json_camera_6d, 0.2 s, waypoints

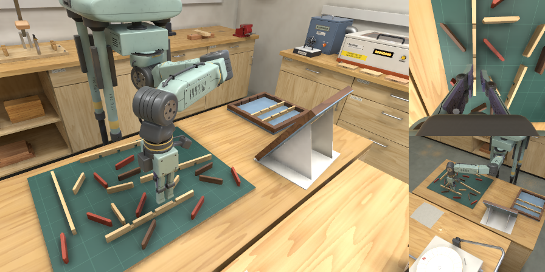R -108 143 632, -4 83 56, -62 -46 64, 15. Base. Camera 548, 4 -84 -55
{"arm": {"position": [-0.108, 0.143, 0.632], "rotation": [-0.782, 0.318, -0.536, -0.621, -0.458, 0.636], "gripper": 0.015}, "base": [0.000, 0.000, 0.000]}

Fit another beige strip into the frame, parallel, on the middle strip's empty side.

{"arm": {"position": [-0.117, 0.157, 0.625], "rotation": [-0.782, 0.315, -0.538, -0.622, -0.451, 0.640], "gripper": 0.015}, "base": [0.000, 0.000, 0.000]}
